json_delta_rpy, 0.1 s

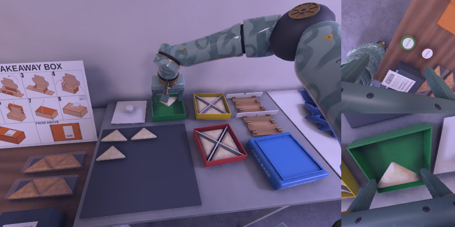R 642 -185 67, 29 -7 -95, 24 97 0, 87. L 285 429 155, -1 -1 -100, 100 0 -1, 110. Base. Head -21 46. Camera 187 -28 470, 66 -25 -71, -35 -94 0

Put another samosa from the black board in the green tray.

{"right": {"position": {"x": 7.5, "y": -1.5, "z": -0.6}, "grip": 0.76}}
